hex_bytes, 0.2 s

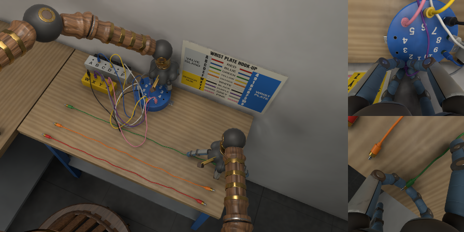R 245 1223 393, 0 100 0, 33 0 95, 7, tips 0 -14 162, 133 0 167, 0 13 161, -122 0 175. L 12 1168 772, 6 99 16, -93 12 -36, 12, tips 0 16 178, 16 -1 177, -1 -16 177, -16 0 178. Base. Camera 1243, 4 89 45, 100 -5 0

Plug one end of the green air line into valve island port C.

82480A6277EB86781EFFF8008008007BF80082D800800800800800800800800800800800800DD180081D80382380D80A80D7E08127D67FC801800800800
